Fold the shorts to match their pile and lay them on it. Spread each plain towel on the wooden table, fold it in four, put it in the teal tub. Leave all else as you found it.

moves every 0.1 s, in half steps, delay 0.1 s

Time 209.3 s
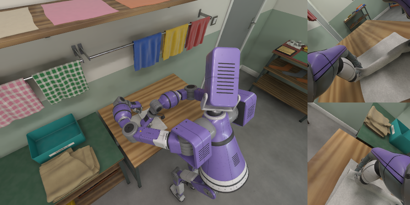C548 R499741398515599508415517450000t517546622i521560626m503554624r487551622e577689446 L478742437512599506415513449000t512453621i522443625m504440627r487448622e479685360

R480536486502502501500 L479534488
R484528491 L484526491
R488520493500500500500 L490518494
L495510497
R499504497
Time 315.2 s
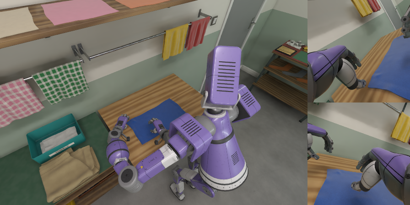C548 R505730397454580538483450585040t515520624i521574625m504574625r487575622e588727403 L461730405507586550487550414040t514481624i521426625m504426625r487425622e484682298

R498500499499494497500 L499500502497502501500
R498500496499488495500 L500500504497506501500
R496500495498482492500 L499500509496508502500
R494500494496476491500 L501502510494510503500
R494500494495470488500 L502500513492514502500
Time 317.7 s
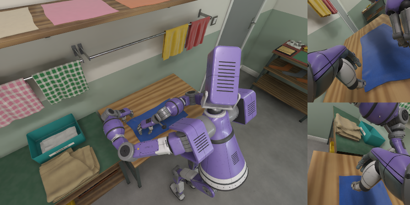C548 R495734386491599492401490490040t515519624i521574625m504574625r487575622e580699442 L462735417511598513433517428040t514481624i521425625m504426625r487425622e477691334

R485516494507466492500 L502514508494514506500
R485516494506464494500 L502514508494514506500
R487516495507466495500 L502512508495514504500
R487512495507470495500 L503512506495512504500
R488510493506472494500 L501510505495510504500
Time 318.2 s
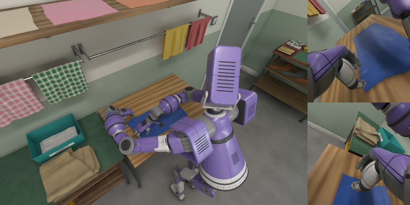C548 R491738385499600498409498458040t515519624i521574625m504574625r487575622e573690441 L463739419508599507423511437040t514481624i521425625m504426625r487425622e477691342

R491510495505478496500e485500482 L500508504498510503500
R494506499504484498500 L502504504498506503500
R497502498501492498500
L500500500
L498500499500502500500
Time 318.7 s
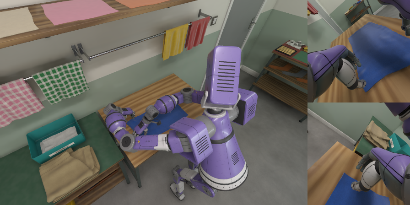C548 R489740384503600502418503442040t515519624i521574625m504574625r487575622e569689437 L463740420505600504419507442040t514481624i521425625m504426625r487425622e477691346

hold
hold
R502508501 L502508501
R502516501t500499500m500501500 L502516501m500499500
R502524501 L502524501
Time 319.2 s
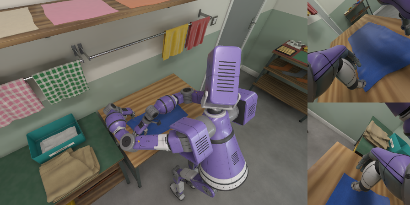C548 R489741384503600502418503442040t515519624i521574625m504574625r487575622e569689437 L463741420505600504418507443040t514481624i521425625m504426625r487425622e478691346

R500530500i500501500r500501500 L502530501500498500500i500499500r500499500
R500536500 L503536502
R501538498 L503538502
R503538499 L502536501
R500532500502500501500 L500532500
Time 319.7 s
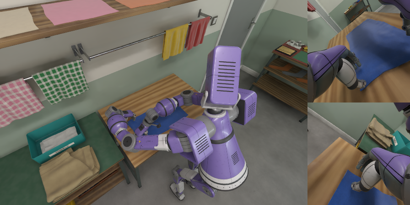C548 R489749384503600502418504442041t515519624i521575625m504575625r487576622e570694435 L464749421506600504419507442041t514481624i521425625m504425625r487424622e479695348

R500524500 L500524500
R500518500 L500520500
R500510500
hold
hold
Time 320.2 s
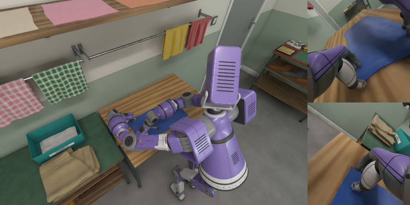C548 R489756384503600502418504442042t515519624i521575625m504575625r487576622e571697434 L464756421506600504419507442041t514481624i521425625m504425625r487424622e481697349

Lt501501501
hold
R500502500 L500504500
R500506500 L500506500
R500508500 L500508500
R500508500 L500508500t500501500
Rt501500500
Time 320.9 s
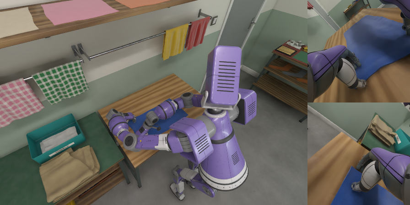C548 R489756384502600502418503442042t515518624i521575625m504575625r487576622e571697433 L464756421505600504419506442041t515481625i521425625m504425625r487424622e481697350

Rt501502500i500499500m500498500r500498500 Lt500499500i500502500m500501500r500502500
R502508504t501506499i500498500r500494500 L502508501499500497500t500493499i500503500m500502500r500506500
R502506504501500498500t501515498i500493499m500497499 L503508502502500497500t501483497i500508499m500505499
R504506505t502526494i499486497m500494498r500496500 Lt502470492i499515497m501508498
R504506505501500498500t504535487i499479494m500489497r500497500 L503504502502500497500t504466487i499520495m501511497r500503500
R502504504501500498500t503528488i499483495m500489497r500496500 L503502502t502479492m500510498r500505500
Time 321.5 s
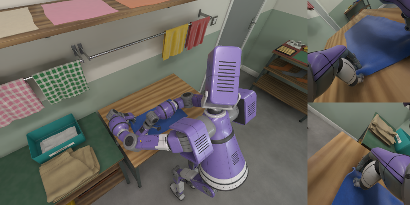C548 R490756384503600503418504442015t516537621i520564623m504569624r487570622e571697434 L465756421506600505419508442010t516459620i521436623m504432624r487430622e481697350

R503504502t502513495i500490498m500493499r500495500 L503504502502500497500t500494499i500508499m500506500r500506500
R503504502501500498500t501506499i500492499m500497500r500495500 L503504502t499501502i500504500m500502501r500506500
Rt501503500i500494499r500495500 L503506502501500498500t499502502
R505506503t500499502i500495500m500498501r500495500 L503506502t499505502i500501500m500500501r500501500
R505508503501500498500t500498502i500497500 L503506502501500498500t499509503i500498501m500499501r500499500
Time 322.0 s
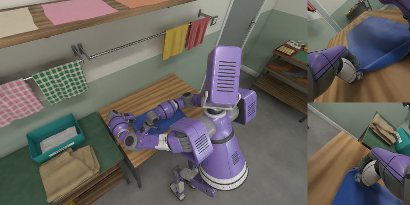C548 R490756385504600503418505442005t516543620i520562624m504563623r487563622e571697434 L465757422509599506419511442004t516458621i520440624m504438624r487438622e481698350

R504508505502500497500t500497502r500497500 L503506502t499511503i501496502m500497502r500497500
R506508506t500499500i500496499m500499500r500497500 L503506502501500498500t499508503i501497502m500499502r500499500
R506508506t500499500 L503508502t499508502m500499501
R506508506502500497500t500502500i500495500m500498500 L502508501499500497500t499504502i500501500m500501501r500503500
R506508506t501511496i500490498m500496499 L502508501t500498500i500503499m500501500r500507500
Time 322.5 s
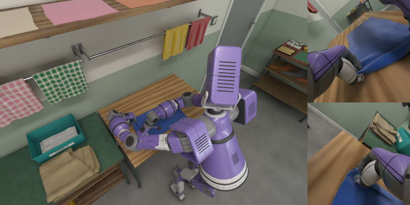C548 R491756385505600503419506442007t516539622i520561624m504561624r487558622e572697434 L466756422510599508420513442012t516465623i521438626m504438625r487436622e482698350

R506508506t503522490i500484494m500493497 L503508502501502498500t501488496i499509497m500504498
R505508507504500498500t504527486i500481492m501491496r500498499 Lt502475490i499515495m500507497
R505506507 L504506505502500497500t504470485i499518492m500509496
R506506506502500497500t503527486i498481492 Lt503472485i499518492r500501500
R506508506t503528485i497480492m500491496r500498500 L503504502501500498500t504472484m500508497r500501500
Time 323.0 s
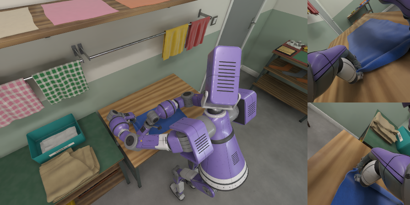C548 R492756386506600505419508442002t517542621i522559624m505559624r487557622e572696435 L467757423512599509420515443001t516458622i521442624m504442623r487443622e482699351

Lt504471484i499519492r500502500
R501508505m500490497r500498500 L501506503i500520492m501509497
Ri502479491
Rt505529484i503478491m501490496r500498500 Lt504470484i499521491m501510496r500501500
R499506506 Lr500502500
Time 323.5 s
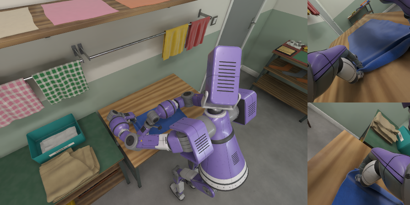C548 R493756386507600504419508442002t514542622i516560624m504558624r487556622e572696435 L467756423513599509420516443000t518458622i525443625m504442624r487445622e482699351

hold
R502506501t503530484m500490495r501498499 L500508500i501522491
hold
R503508499 L500506500t505470483m501510496
Ri496479491m500490496 Lr500501500
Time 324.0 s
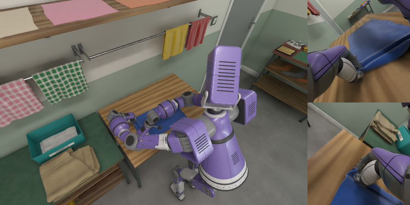C548 R492756386507600505419508443001t518542622i524558625m505558624r488555622e572696435 L468756423513599509420516443000t517458622i523443625m504443624r487447622e482699351

Lt503469483
Rt501531483m500490496r500499500
Rt501532483r500498500
Lm500511495
R504506500m500490495 Li496522490
R507502504 L504500500
R512492507500500500500t501532482i491480491r500498500 L511492504499500502500i496522490r500501500
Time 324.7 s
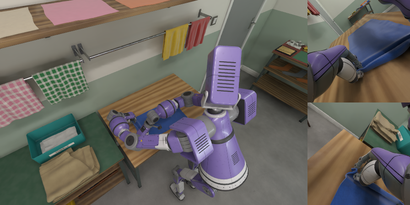C548 R492756386506600505419508443000t519541622i528557625m504556625r488553622e572696435 L468756423513599509420516443000t517457622i523443625m504443624r487448622e482699351

R518480513t501532482 L516480512498500503500t502468482
R521470515499500502500 L520468516497500505500
R525462517496498502500m501492497 L524462519497500505500
R528460519496498502500 L527460518498500503500i497523489
R529458522496500502500 L529458522496502502500
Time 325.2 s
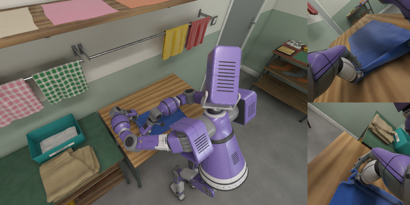C548 R497750389505600504419506442000t517545622i530555625m503554623r488551622e576695442 L472750426510599507419512442000t517457622i522443625m504444624r487449622e481698349

R527460521t503530483r500499500 L529460522495502504500
R529460522498500503500 L531458523498500503500
R530458520498500503500m501491496 L530458520498500503500
R530456520496500502500i489481492 L530456520498500503500
R529456522e529476530 L531456523498500503500
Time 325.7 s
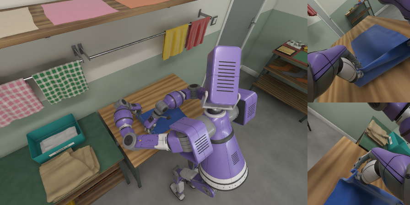C548 R505738395501600502418502442000t517545622i530556625m504554624r488551622e585691451 L480739432506600504419507443000t517457622i523443625m504444624r487449622e480695351

R531458523497500501500t503530483e529476530 L531456523497500505500
R531456523496500502500i489480491r500499500e532478528 L531456523495500504500
R532460521498498503500m501490496 L529460522496500502500
R532458521498498503500i491478490m501490495 L531460523498500503500
R532464521496500502500i494476488 L534464522498500503500
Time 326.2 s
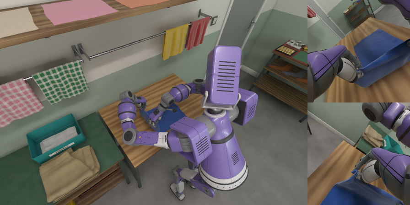C548 R513726401498600499419498442000t515546622i525558626m503554624r488550622e594685459 L488726438502600501418502442000t517457622i523443625m504444624r487449622e479691356

R531466523496500502500 L533462524498500503500
R533468524498500503500 L533466524495500504500
R534470525498500503500 L534470525497500505500e501480531
R536474526496500502500i494476489 L536476526498500503500
R538478527496500502500 L536478526498500503500
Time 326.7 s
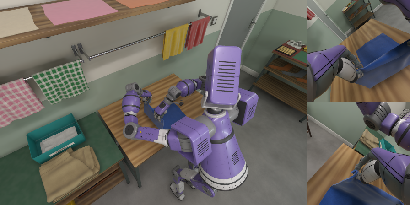C548 R522717407495600497419494442000t515546622i525558626m503554624r488550622e604682465 L497717444498600498418497442000t517457622i523443625m504444624r487449622e480687363

R538482527496500502500 L540482528497500505500
R541484529495500504500 L541484529496500507500
R545488531496500507500 L545488531493500508500
R545490531496500507500e569494508 L544490532493500508500
R541498529495500504500e565494503 L541498529495500509500
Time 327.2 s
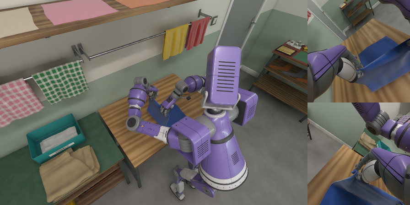C548 R533712415490599493419488442000t515546622i525558626m503554624r488550622e620681468 L508712452493600495419491442000t517457622i523443625m504444624r487449622e484684374

R538506527495500504500 L538506527496500507500
R534516525495500504500 L534516525496500507500
R534524525494500506500 L536524526496500507500
R533530524496500507500 L533530524496500507500
R533536524497500505500 L533536524496500507500
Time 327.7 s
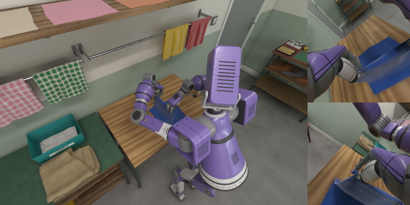C548 R544714422485598489420481443000t515546622i525558626m503554624r488550622e638682467 L518715459486598490420482443000t517457623i523443625m504444624r487449622e490683384

R533542524495500504500 L532542521496500507500
R531546523495500504500 L529546522496500507500
R531548523497500505500 L529550522496500507500
R530550520497500505500 L530550520497500505500
R530550520495500504500 L530548520497500505500
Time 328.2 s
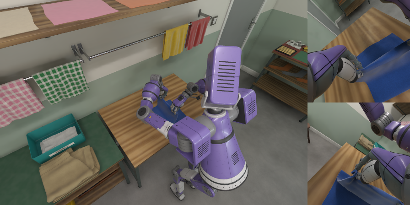C548 R552726428480597485421475444000t515546622i525558626m503554624r488550622e652686463 L527727465479597485421475444000t517457623i523443625m504444624r487449622e498686391

R529550522495500504500 L529548522496502507500
R531546523497500505500 L529546522496502507500
R532544521497500505500 L530546520496500507500
R530542520 L530544520
R526540520499500502500 L527540521499500502500
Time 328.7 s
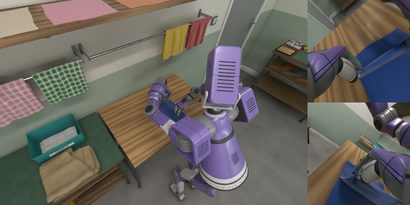C548 R560739434475595482423469445000t515546622i525558626m503554624r488550622e662688457 L535740470474595481422468446000t517458623i523443625m504444624r487449622e508689398

R524538519499500502500e517500491 L525538517499500502500e528496519
R523534516499500502500 L523534516e522488517
R518526513499500502500 L516524512501500503500e520492514
R514520508 L511518509e517496510
R507510504 L507510504e508498507
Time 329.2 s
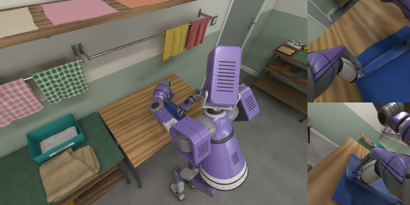C548 R567748438473594481423467445000t515546622i525558626m503554624r488550622e666689454 L541749474472594480423466446000t517458623i523443625m504444624r487449622e516688403

hold
hold
hold
R502498501501500498500 L501498503502500497500i497522490
R505498503503500495500t504521489i495481491m501493497r500502500 L504496505504500493500t502476488i497517493m501507497r500498500
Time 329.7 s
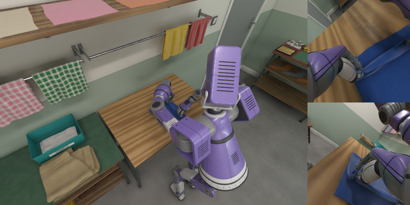C548 R568749439473594481423467445000t515546622i525558626m503554624r488550622e666689454 L542750475472594480423466446000t517458623i523443625m504444624r487449622e517688403

R507496504504500493500t502501499i496494497m501502500r500508500 L506496506504500493500t500495498i498504498m501500500r500493500e492494498
R507496504504500493500t501491502i496498499m501503501 L506496506504500493500t499506502i500499500m500498501r500493500e489492498
R505496503506500494500t501483503i497504499m501509501r500508499 L505496503505500491500t499514502i500493500m500491501r500492499e487496495
R503498502506500494500t501487503i497499499m501505501r500503500 L503498502505500491500t499509501i500498499m500497500r500497500e486498492
R502496504505502491500t501484502i497504499m501510501r500507500 L502498501506500494500t499511500i500494499m500494500r500493500
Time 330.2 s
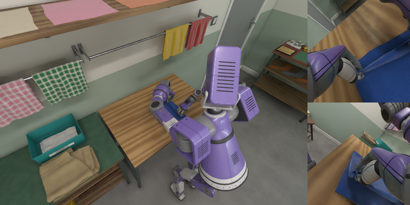C548 R569749440478596484422473444005t515539623i523561626m504557625r488558622e666687455 L544749476479596484421473445009t516464624i521440626m504440625r487441621e515687402

R502496504505502491500t500496500i497500498m501507501r500504500 L503498502507500492500t500502500i500498500m500499500r500497500
R503496502506500494500t500495500i498505498m501512501r500508500 L503496502505500491500t500506500i500494501m500494500r500492500
R503498502506498494500t500501499i498500498m501508501r500503500 L502498501504500493500t500502500i500497501m500497500r500496500
R502498501505500491500t500495500i498504498m502513501r500507500 L502498501504500493500t500507500i500493500m500492500r500492500
R502496501505500491500t500497500i498501499m502510501r500504500 L502498501505500491500t500501500i500498500m500498500r500498500
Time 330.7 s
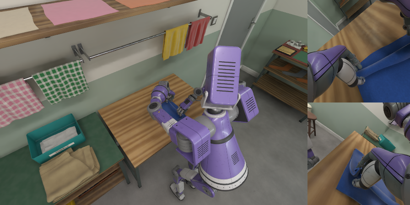C548 R570748441485598490420482443028t515527625i521571625m504568624r488567622e666686456 L545749477485598489420482444026t515474624i521433626m504433625r487432621e512688400

R502496501504500493500t500492500i498505499m502515501r500508500 L503496502507500492500t500506500i500494500m500494500r500494500
R502498501504500493500t500493500i498503499m502514501r500507500 L502496501506500494500t500507500i500494500m500494500r500494500
Rm502512501 L500500500503500495500t500506500
R500500500501500498500i497497499
R500500500i497494500 Li500499500
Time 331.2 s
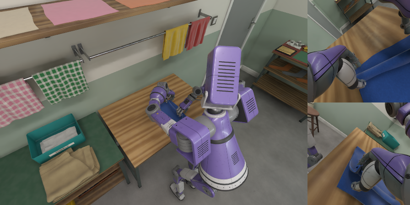C548 R571747441491599493419489443049t515518624i521583624m504581624r488577622e665685457 L545748477491599494419489443043t515482624i521424626m504424625r487424621e510690398

Rt500499500i497492500m502505501
Ri497491500m502504502
Ri497489500m502503502
Ri498489499m502503501 L500498500
Ri498489499m502504501 L500496496502500497500
Ri498489499 L499494490505498491500
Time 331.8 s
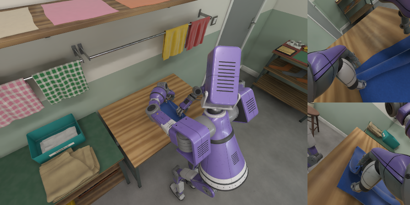C548 R571747441491599494419489443047t515517625i521581625m504578625r488577622e664685457 L545748477492599494419490443045t515483624i521424626m504423625r487423621e510690398

Rm502505501 L497490485510498487500
Ri498490499 L498484480512500484500
L498484476515500479500
L497486473516500477500
L495490469517500475500
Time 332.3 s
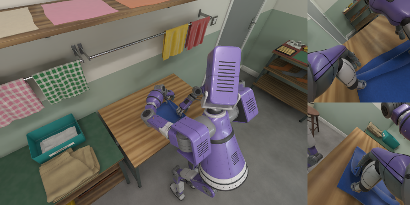C548 R571747441491599494419489443044t515517625i521576625m504577625r488577622e664685457 L546745473505600503419506442045t515483624i521424626m504423625r487423621e502695390

Rm501504501 L496496467517500475500
Ri499500500 L496506463516500477500
Ri501505501m499496500 L494510459516500477500e483536437
Ri502507501m499495499 L494512459515500479500e488534437
Rm499496499 L493514464514500480500e496532447
